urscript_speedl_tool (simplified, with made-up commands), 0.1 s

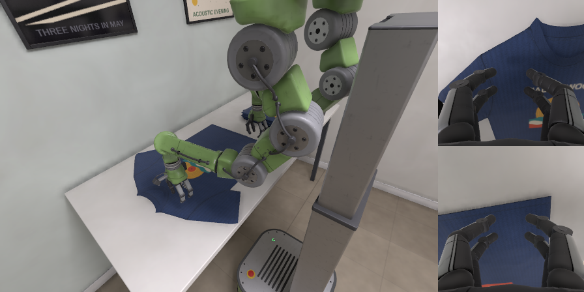R 168 617 1001, -1 100 0, 65 0 -76, 50, tips 18 -33 146, 18 33 147, -18 33 147, -18 -33 147. L -208 620 575, 0 100 0, -66 0 75, 50, tips 18 33 146, 18 -33 147, -18 -33 147, -18 33 147. Base. Camera 694, -5 57 82, 100 8 0

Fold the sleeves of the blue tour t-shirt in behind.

right: speedl(in_tool([-0.002, -0.007, 0.042, -0.03, 0.07, -0.38]), a=5)
right: rq_move(154)
right: set_thumb([0.000, 0.000, 0.000])
right: set_index([0.000, 0.000, 0.000])
right: set_middle([0.000, 0.000, 0.000])
right: set_ring([0.000, 0.000, 0.000])
left: speedl(in_tool([0.066, -0.001, 0.038, 0.04, 0.01, -0.34]), a=5)
left: rq_move(154)
left: set_thumb([0.000, 0.000, 0.000])
left: set_index([0.000, 0.000, 0.000])
left: set_middle([0.000, 0.000, 0.000])
left: set_ring([0.000, 0.000, 0.000])
set_base([0.000, 0.000, 0.00])
